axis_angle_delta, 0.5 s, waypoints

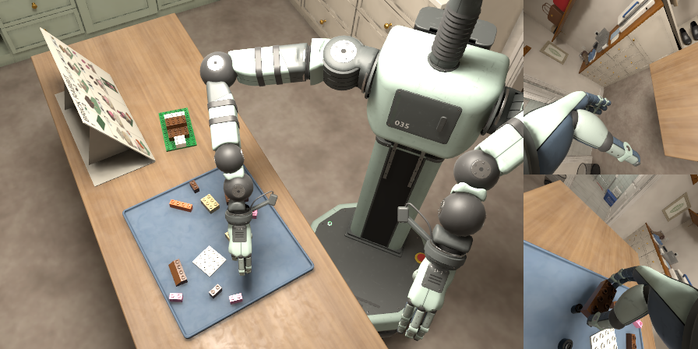R 477 -287 86, 0 -1 -100, 91 42 0, 57, tips 13 4 105, 20 74 105, 6 74 105, -8 35 48. L 572 92 390, 0 0 -100, -100 0 0, 81, tips 13 10 103, 18 -89 104, 3 -89 105, -11 -90 102. Base. Camera 996 -12 1280, -53 -23 -82, -41 91 0

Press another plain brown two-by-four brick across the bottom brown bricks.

right position: -10.3 -11.2 1.0; rotation: 0.00 0.01 -1.00 23.0; gripper: 4.3; thumb: 0.2 3.6 -0.7; index: -0.1 -1.9 -0.2; middle: -0.1 -2.0 -0.4; ring: 0.0 0.0 0.0
left position: -0.1 -0.1 0.0
base: 0.0 0.0 0.0
